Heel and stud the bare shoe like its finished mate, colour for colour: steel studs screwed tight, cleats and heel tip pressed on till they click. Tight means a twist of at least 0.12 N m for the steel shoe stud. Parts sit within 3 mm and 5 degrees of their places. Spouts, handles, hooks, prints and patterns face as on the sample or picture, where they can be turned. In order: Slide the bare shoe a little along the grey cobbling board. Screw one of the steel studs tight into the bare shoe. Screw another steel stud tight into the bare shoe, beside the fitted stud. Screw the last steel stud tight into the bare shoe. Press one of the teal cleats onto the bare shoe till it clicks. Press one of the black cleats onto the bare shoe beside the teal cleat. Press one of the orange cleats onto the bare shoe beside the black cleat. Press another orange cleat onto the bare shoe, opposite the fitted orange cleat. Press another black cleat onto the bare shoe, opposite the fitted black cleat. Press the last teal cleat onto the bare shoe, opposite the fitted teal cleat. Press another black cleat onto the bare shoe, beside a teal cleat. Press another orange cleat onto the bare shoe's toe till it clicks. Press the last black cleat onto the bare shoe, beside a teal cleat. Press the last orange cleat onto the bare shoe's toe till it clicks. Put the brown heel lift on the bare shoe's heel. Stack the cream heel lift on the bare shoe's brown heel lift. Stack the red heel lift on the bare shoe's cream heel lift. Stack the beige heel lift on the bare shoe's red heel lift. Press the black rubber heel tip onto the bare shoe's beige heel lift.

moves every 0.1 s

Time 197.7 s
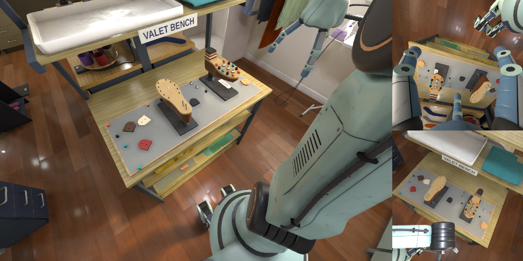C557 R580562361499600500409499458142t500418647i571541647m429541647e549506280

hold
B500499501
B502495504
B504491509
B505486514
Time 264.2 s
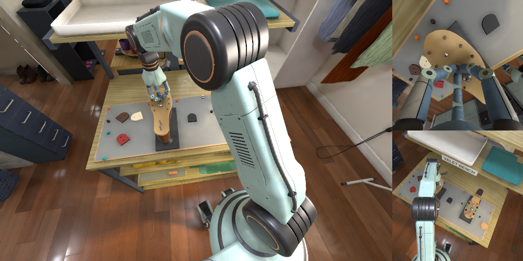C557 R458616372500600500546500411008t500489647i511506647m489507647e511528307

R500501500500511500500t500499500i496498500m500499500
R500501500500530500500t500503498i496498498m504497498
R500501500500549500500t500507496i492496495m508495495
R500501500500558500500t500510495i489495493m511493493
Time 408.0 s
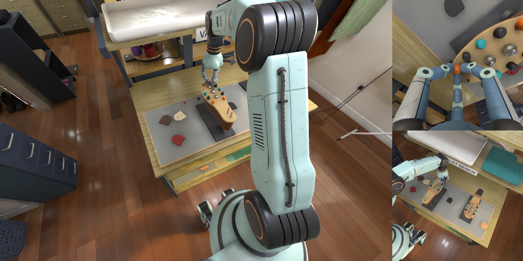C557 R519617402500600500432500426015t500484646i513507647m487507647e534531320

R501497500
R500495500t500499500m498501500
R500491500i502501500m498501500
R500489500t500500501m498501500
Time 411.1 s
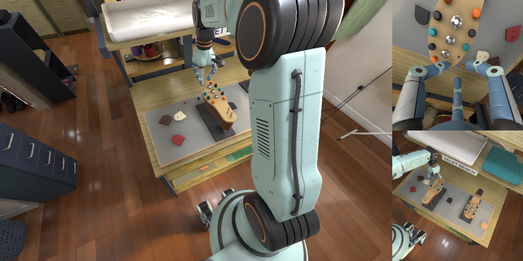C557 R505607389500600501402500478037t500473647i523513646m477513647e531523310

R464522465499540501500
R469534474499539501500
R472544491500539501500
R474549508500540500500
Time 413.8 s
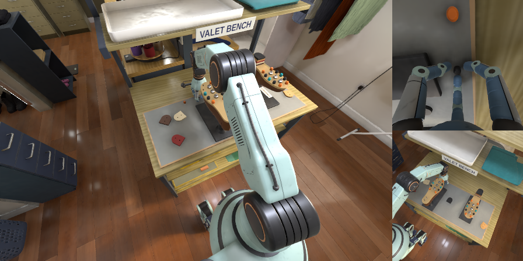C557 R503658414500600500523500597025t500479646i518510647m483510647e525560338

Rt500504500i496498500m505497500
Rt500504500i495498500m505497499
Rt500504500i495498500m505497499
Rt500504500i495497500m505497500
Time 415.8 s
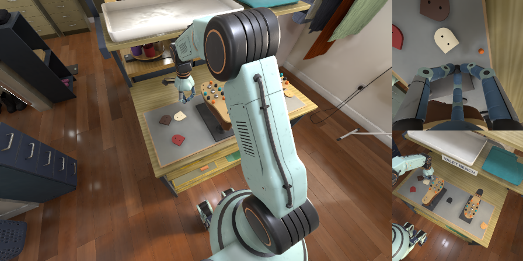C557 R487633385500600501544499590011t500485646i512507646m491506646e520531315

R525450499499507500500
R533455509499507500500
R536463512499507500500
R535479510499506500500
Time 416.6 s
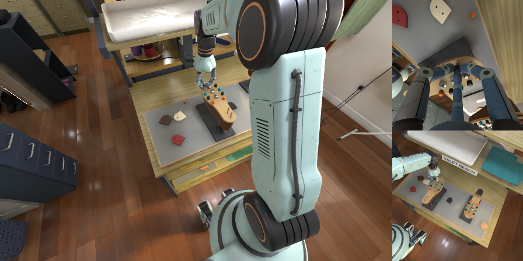C557 R509613389500600500559500580011t500485646i512507646m490505645e531523310

hold
R500500500500500500500
hold
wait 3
R500504500
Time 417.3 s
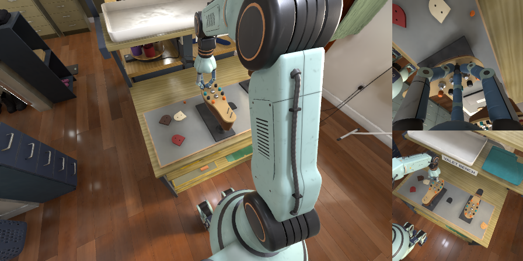C557 R509614390500600500560500580011t500485646i512507646m490505645e531523311

R500508500
R500508500t500509496i491493495m508494496
R500506500
R500505500
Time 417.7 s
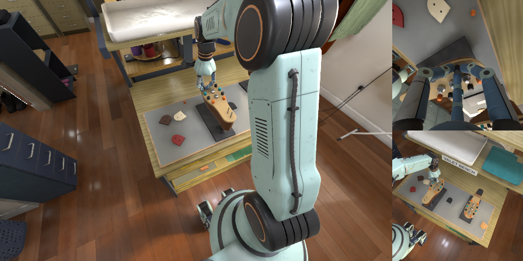C557 R509617390500600500560500580011t500485646i512507646m490505646e531524311

R500504500
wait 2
R500500500
hold
Rt500506497i493495496m506496496
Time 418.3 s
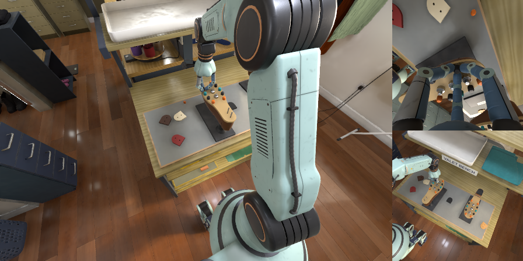C557 R509618390500600500560500580011t500485646i512507646m490505646e531524312

R499500500t500502499i498498499m502499499
R499499500t500499500i501501500m499501500
R499499499t500497500i503502500m497501500
R498499499t500497500m498501500
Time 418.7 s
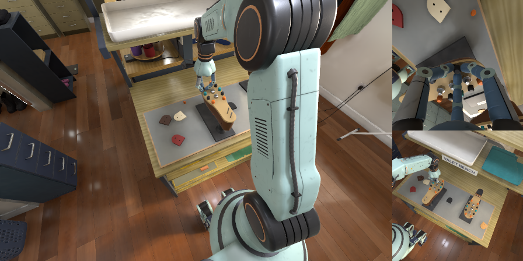C557 R509618389500600500560500580015t500483646i513508646m488506646e531524311

R499497500
R500494500t500501500m499501500
R500491500t500501500i501500500
R500489500i501500500m498502500
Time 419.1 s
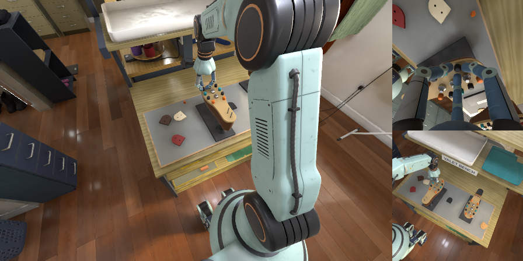C557 R509615389500600500560500580018t500482646i515509646m486507646e531523311

R500492500t500499500m498502500
Ri501501500
hold
hold
R500501500t500504500i496498500m504498500
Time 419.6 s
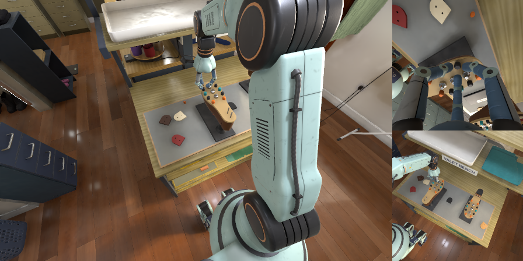C557 R509613389500600500560500580021t500481646i516509646m484509646e531523310

R500502500
Rt500504500m504498500
R500501500t500504500i496497500m504497500
R500501500t500504500i496497500m504497500
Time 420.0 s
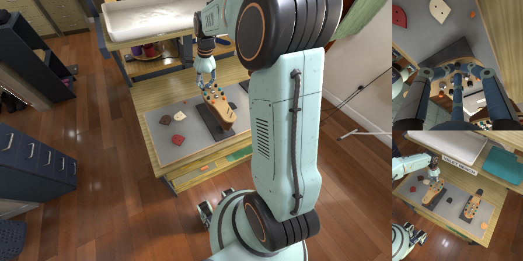C557 R509614389500600500560500580011t500486646i512507646m489507647e531523310

R500502500t500504500i496497500m504497500
Rt500504500i496498500m504498500
R500502500t500504500i496498500m505498500
R500506500t500504500i495498500m505498500
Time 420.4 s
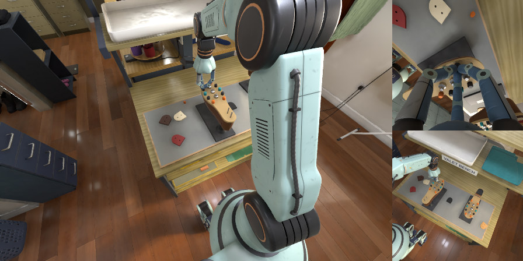C557 R509614389500600500560500580001t500491647i508504647m493504647e531523311

R500510500t500505500i496498500
R500512500t500505497i492496495m508495495
R499514500i492495494
R500514500
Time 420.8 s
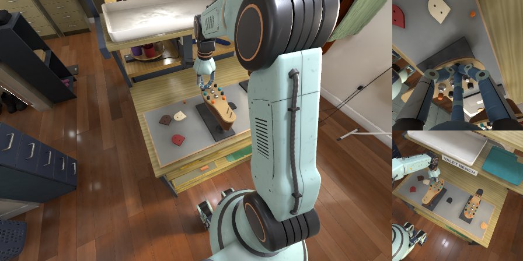C557 R509616390500600500560500580000t500493646i507505647m493505647e531523312

Rm509494495
R499513500
hold
R499510500499501500500
R496498499499504500500t500498500i498498497m503497497
R490487498500508500500t500487501i509504499m491504499
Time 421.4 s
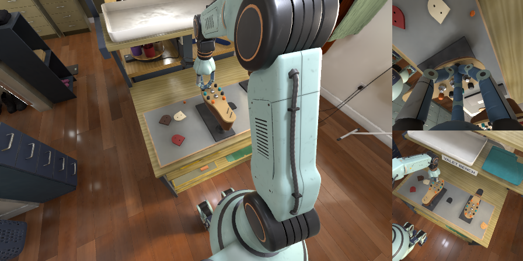C557 R508615389501600500562500579000t500493645i507505646m493505647e531523311

R475491495500514501500t500480501i517509500m484508499
R462507492500519501500t500483501i516509501m484509501
R462529495500520500500
R468544500500520500500
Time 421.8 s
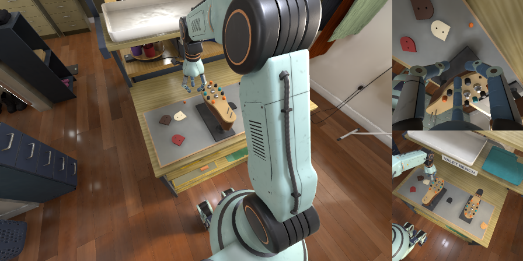C557 R495618387500600500580500561036t500473646i522513646m478513647e526526312

R478551506500520501500
R486554512501520501500
R492552521501520500500
R493547529501521500500
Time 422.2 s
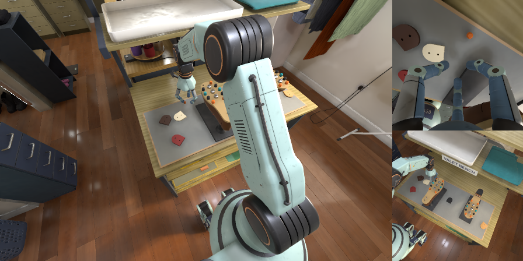C557 R488641392501600499594500533039t500472646i524514646m476514647e519538322

R490532533501520501500
R488519531501519501500
R490512523501514500500
R494509513501509500500
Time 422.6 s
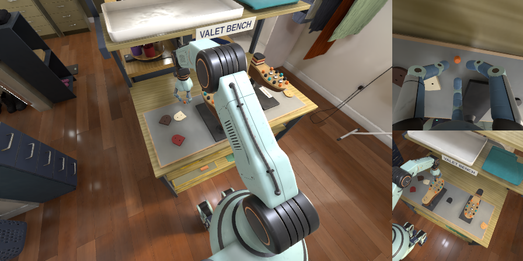C557 R483652404500600499600500507039t500472646i524514646m476514647e515554332

R497505505
R499502501500501500500
hold
hold
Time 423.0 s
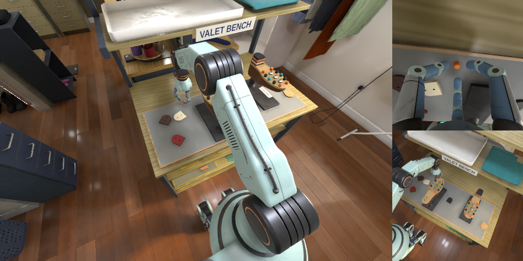C557 R482653406500600500600500503039t500472646i524514646m476514647e515557333

hold
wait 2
R499506500t500505500i496498500m505497500
R498512500
R499512500t500505500i496498500m505497500
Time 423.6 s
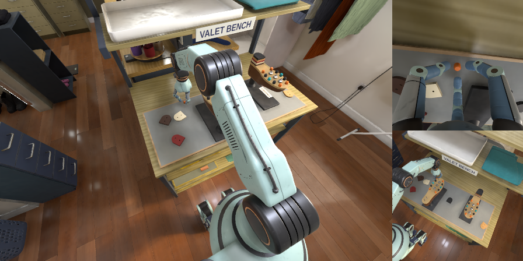C557 R482656406500600500600500503032t500476646i521513646m479512647e514558333

R500509500t500505500i496498500m505497500
Rt500505500i496498500m505497500
Rt500505500i496498500m505497500
Rt500505500i496497500m505497499
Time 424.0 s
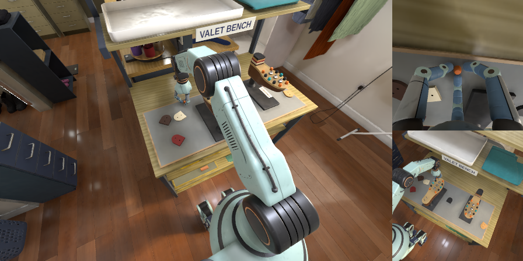C557 R482658406500600500600500503021t500482646i517510646m485509647e514559334

Rt500505500i496497500m505497499
Rt500505500i496497500m505497500
Rt500501500i496498500m500499500
Rt500501499i499499499m502499499
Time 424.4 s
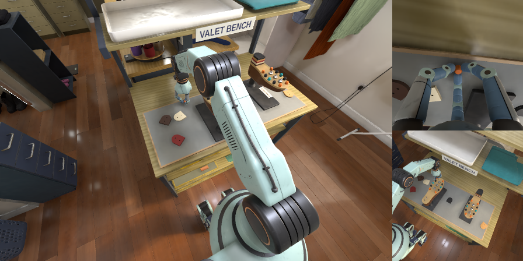C557 R482658406500600500600500503013t500486647i514508647m488507647e514559334

Rt500505498i495497497m506496497
Rt500509496i491495495m510494494
Rt500507497i493496496m508495495
R500499499
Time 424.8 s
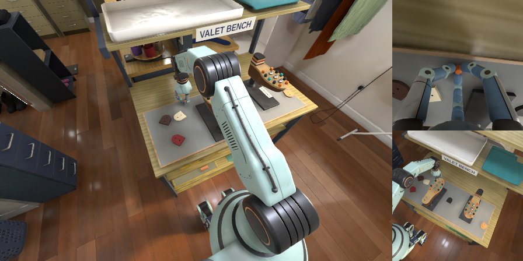C557 R482658406500600500600500503011t500487647i513507646m489507646e514559334

R500494499m507495496
R502487497500501500500
R506482489
R510478480
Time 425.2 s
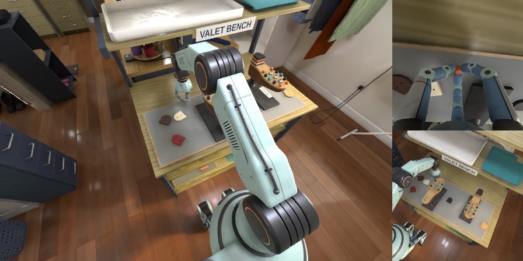C557 R483653403500600500600500502011t500487647i513507646m489507646e515554331

R514472472500501500500
R517468469
R517460475t500507497i491495496m509494496
R515452484499501500500t500508496i490495495m510494495
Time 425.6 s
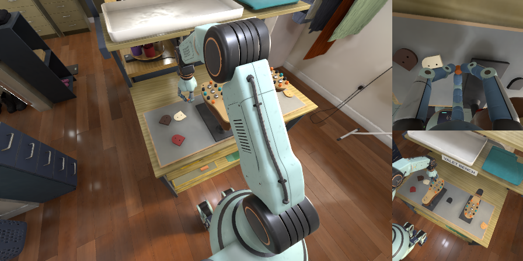C557 R490639392500600501600500501011t500487647i513507646m489507646e521536321

R513449496m510493494
R513450506
R519457513499501500500t500508496i490494495
R526467515
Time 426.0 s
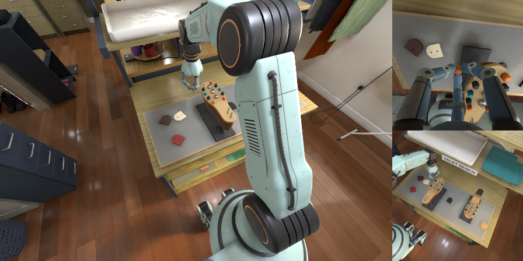C557 R497618393500600500600500500011t500487646i513507646m489506646e526529315

R529480513
R528492509500501499500
R519501505
R510506503
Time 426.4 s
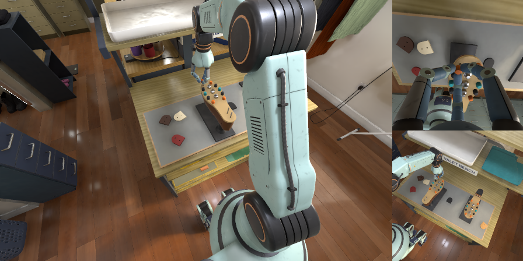C557 R508613397500600500600500499011t500487646i513507646m489506646e530528316

R504505501
hold
hold
hold
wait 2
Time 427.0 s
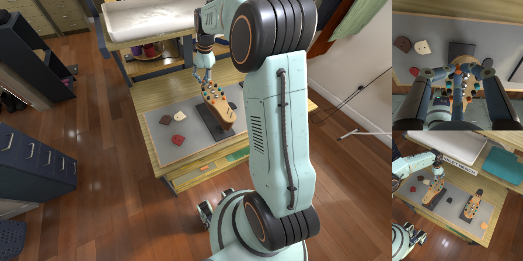C557 R509614397500600500600500499011t500487646i513507646m489506646e531528317

hold
R499504500
R499507499
R500507499
R500505500
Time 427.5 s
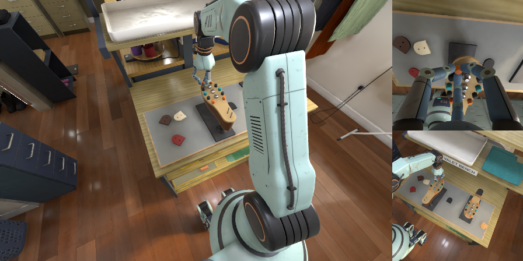C557 R509616397500600500600500499011t500487646i513507646m489506646e530529317

R500505500
R500505500
hold
hold
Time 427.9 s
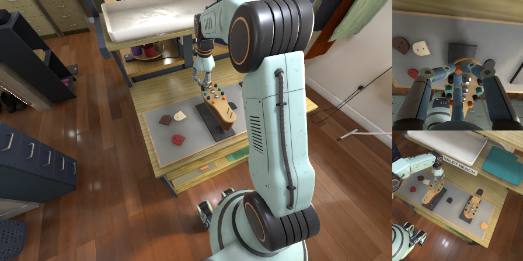C557 R509618397500600500600500499011t500487646i513507646m489506646e530529317

R500500500
hold
Rt500506497i492496496m508495496
Rt500502499i497499499m503498499
R500499501t500499500i501501500m499501500
Rt500497500i503502500m497502500
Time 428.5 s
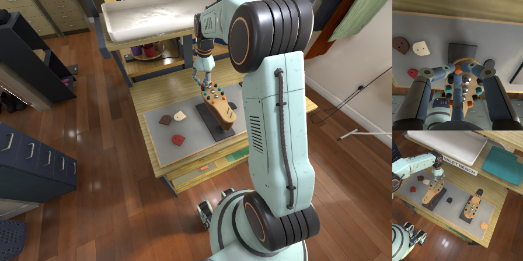C557 R509618397500600500600500499014t500486647i514508646m488508647e530529317

R500499501t500496500i503502500m497502500
R500497500i503501500
R500494500t500498500i501500500m498501500
R500490500t500499500m498501500
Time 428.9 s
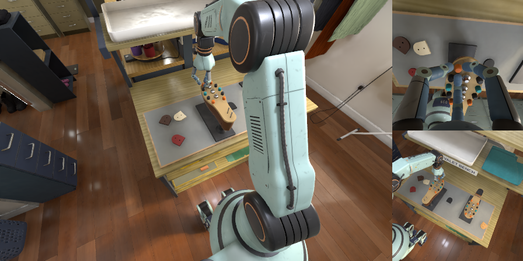C557 R509616397500600500600500499020t500482647i517509646m485509647e530529317

R500488500t500499500
R500492500
hold
hold
R500501500t500505500i496498500m505497500
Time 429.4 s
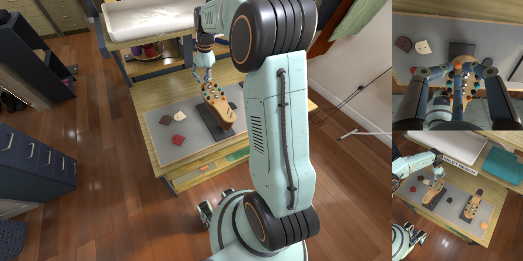C557 R509613397500600500600500499021t500481647i516509646m484510647e531528316

R500502500
Rt500505500i496498500m505497500
R500501500t500505500i496498500m505497499
R500501500t500505500i496498500m505497500
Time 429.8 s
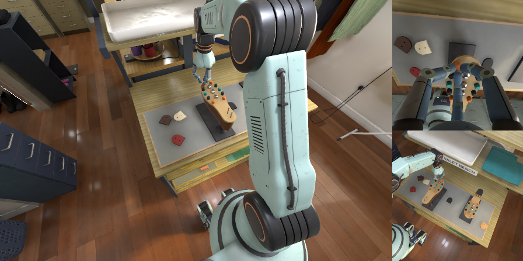C557 R509614397500600500600500499008t500488647i512507647m490506647e531528317

R500501500t500505500i496498500m505497500
R500502500t500505500i496498500m504497500
R500503500t500505500i496498500m504497500
R500506500i496497500
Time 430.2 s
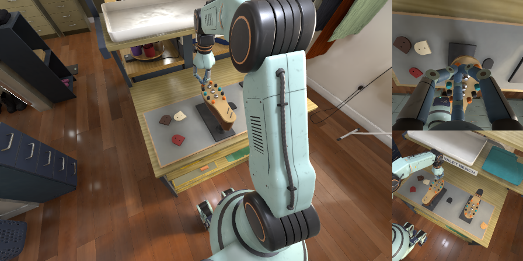C557 R509615398500600500600500499000t500493648i508505647m493504648e530529317

R500509500t500502499i498499499m503498498
R500512500t500507496i492495495m510494494
R500514501
R499514501m509494495
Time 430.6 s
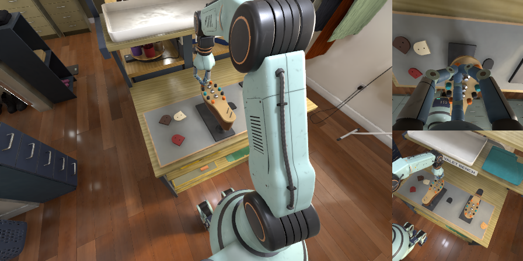C557 R509616398500600500600500499000t500493647i508504647m493504647e530529318

hold
hold
R498502500499493500500t500503498i495497497m506496497
R494492497499484500500t500487501i508505500m492504500
R486489493500474500500t500472500i523513500m475514500
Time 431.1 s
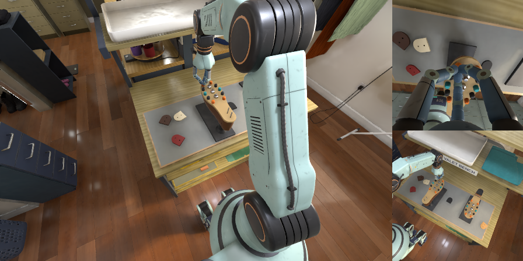C557 R508614397500600499599500510002t500491647i508505646m493504647e530528316

R478491488500466500500t500470500i528516501m470517500
R473500486500463500500t500477499
R471508487500463500500
R470513488499462500500
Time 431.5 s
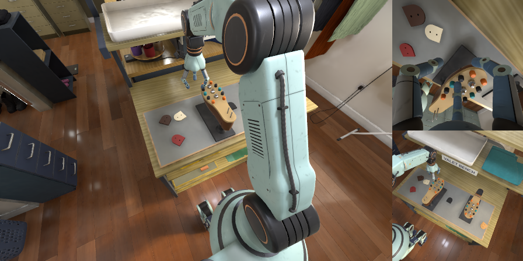C557 R497614391501600500580499560065t500459647i535520647m465520647e526526313

R470515489499462500500
R473518490500463500500
R474521490500462501500
R476522490499463501500
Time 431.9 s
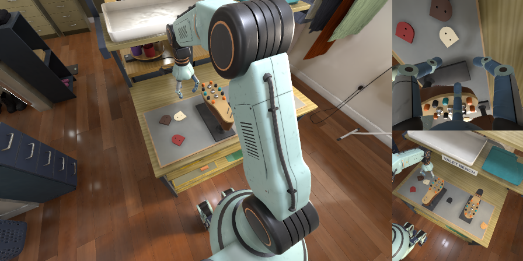C557 R485622386500600500534500594068t500458647i536521647m463521647e521529313

R477523490500463500500
R477523489500463500500
R477523488500463500500
R477524488500462500500
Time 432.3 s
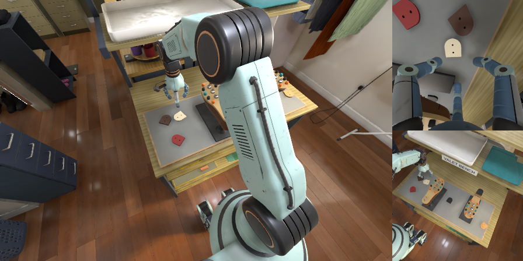C557 R474632382500600500478500598068t500458647i536521647m463521647e515532314

R477523488500463500500
R478523488499463500500
R478524488500462500500
R479524488500463500500
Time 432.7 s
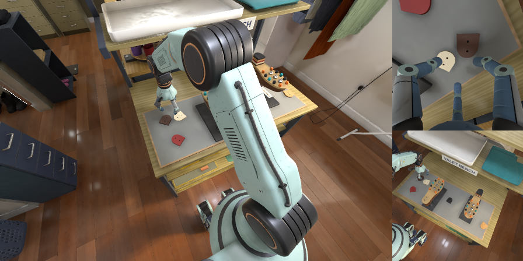C557 R464642376501600500429500570068t500458647i536521647m463521647e509537315

R480524489500463500500
R483523491500463500500
R487519493500466501500
R492514496500474501500
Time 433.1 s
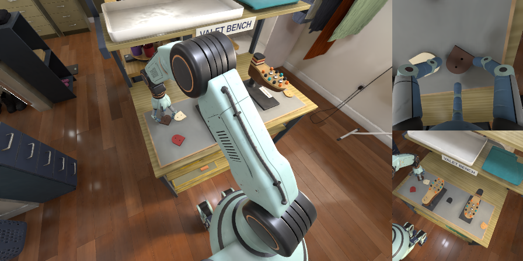C557 R457652372500600500402500522068t500458647i536521647m463521647e504542316

R497509498500483500500
R499505499500491500500
hold
hold
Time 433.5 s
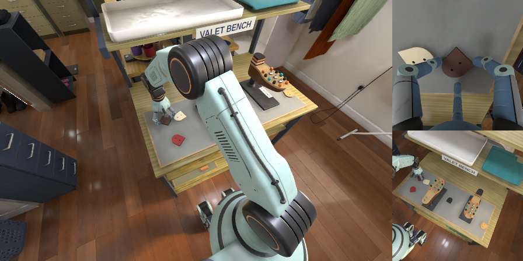C557 R456655371500600500400500506068t500458647i536521647m463521647e503543317

hold
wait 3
R501504500
R501508500
R501509500
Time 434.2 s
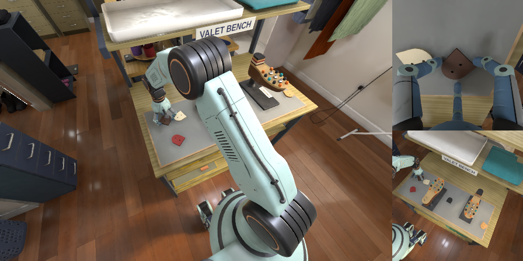C557 R456657371500600500400500506068t500458647i536521647m463521647e502544317

R501509500
R500506500
hold
hold
Rt500505500i495498500m504497500
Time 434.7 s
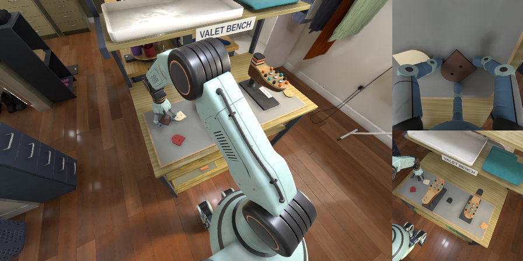C557 R456658372499600500400499506068t500458647i536520647m463521647e502545318

R500502500500501499500
Rt500505500m505497500
Rt500505500i495498500m505497500
R501502500t500502500i495498500
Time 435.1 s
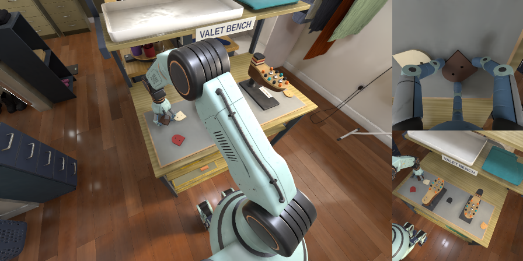C557 R456658372500600500400500507061t500464647i535519647m466520647e502545318

Rt500499500i495498500m501500500
Rt500499500i495497500
hold
Ri495497500
Rt500502499i498499499m502499499
Rt500505499i493496498m507496498
Rt500507498i491495497m509495497
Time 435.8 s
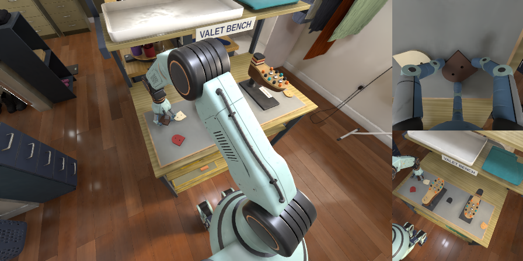C557 R456658371500600500400500507059t500464646i533519647m467519647e502545318

Rt500506499m508495498
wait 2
R502493500500507500500
R505484499500515500500
R512476496500524500500
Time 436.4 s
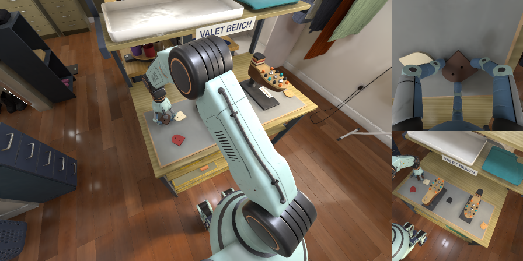C557 R457655371500600500402500518058t500464646i532519646m467519646e503542316

R521470494500532500500
R532465491500535500500
R541462489500535500500
R546460487500536500500
